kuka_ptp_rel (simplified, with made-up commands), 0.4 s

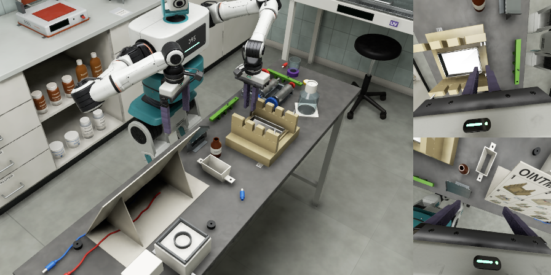R joints 117 74 -86 124 -66 110 -136, 320 -321 225, 0 0 -100, 18 -98 0, 128. L joints 114 11 -107 90 -67 78 -19, 436 -1 133, 1 0 -100, -100 5 -1, 22. Torso joints 379. Base. Camera 1046 -1166 1122, -43 61 -66, 82 58 0

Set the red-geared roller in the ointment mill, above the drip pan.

R: PTP_REL {A1 -0.11, A2 0.20, A3 -0.06, A4 0.04, A5 -0.15, A6 -0.10, A7 -0.20}
L: PTP_REL {A1 5.47, A2 17.68, A3 0.38, A4 18.29, A5 0.70, A6 2.34, A7 0.67}
L: GRIP(61.5)
